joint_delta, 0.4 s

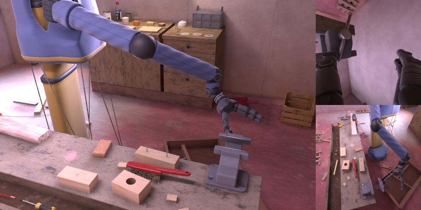R joints 79 23 -113 61 -59 -70 97, 1080 -410 986, 64 -72 -29, 77 63 14, 152, tips 0 -97 175, 15 90 178, -15 90 178. Torso joints 878. Camera 961 -1670 1775, -21 85 -49, 97 22 -3

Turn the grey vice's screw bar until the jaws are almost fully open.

R500500498501501500499499t500509503i500500500m500500500
